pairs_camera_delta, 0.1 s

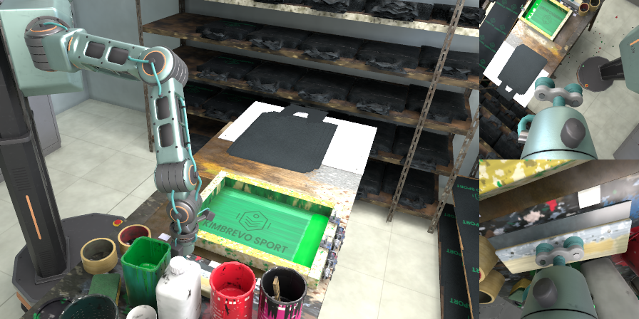R -144 275 988, -9 88 46, 90 26 -34, 0. L -244 -649 1307, 16 98 9, -98 15 11, 40. Camera 787, 4 -84 -53

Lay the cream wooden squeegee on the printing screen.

R: position x=-1 y=+3 z=+1 rotation rx=-0.1 ry=+0.0 rz=+0.0 | L: position x=+1 y=+1 z=-1 rotation rx=+0.1 ry=+0.0 rz=+0.0
